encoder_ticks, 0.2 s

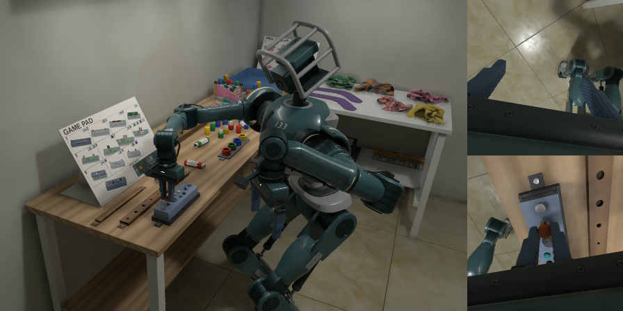R joints 86 8 -81 75 -96 97 22, 500 8 79, 0 0 -100, 69 -73 0, 18. L joints 149 80 -122 105 -74 113 -155, 352 432 237, 0 0 -100, 0 -100 0, 110. Torso joints 254. Base. Camera 775 1193 838, -35 -82 -44, -93 37 5
3031,2144,1124,2897,961,3152,2300,18,3741,2959,659,3240,1206,3331,286,110,254,0,0,2048

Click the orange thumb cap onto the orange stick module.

3021,2146,1118,2901,954,3143,2303,0,3741,2960,659,3240,1206,3331,286,110,254,0,0,2048
